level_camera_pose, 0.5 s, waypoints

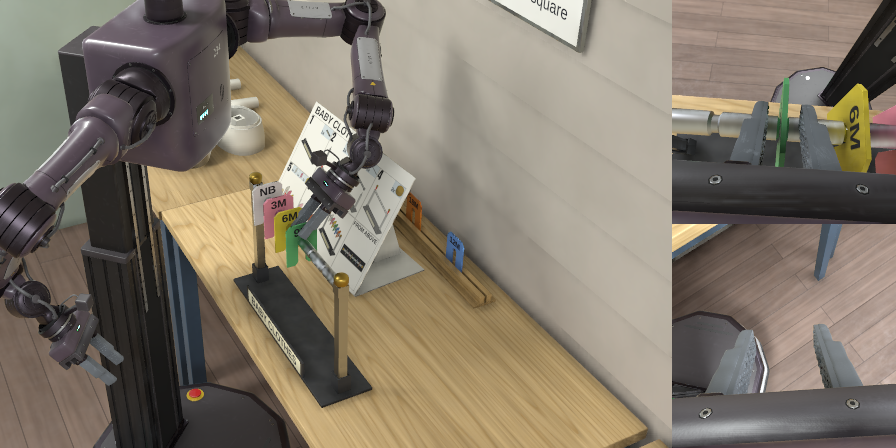R -420 1253 1354, 64 77 -4, -6 0 -100, 46. L -68 1129 1641, -62 72 -31, -45 0 89, 24. Base. Camera 1430, 0 56 83, 100 0 0
R395813589564577496494500400046 L483782660438572469455500589024 B500500500

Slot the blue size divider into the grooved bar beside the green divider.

L490770663445575465445498583024
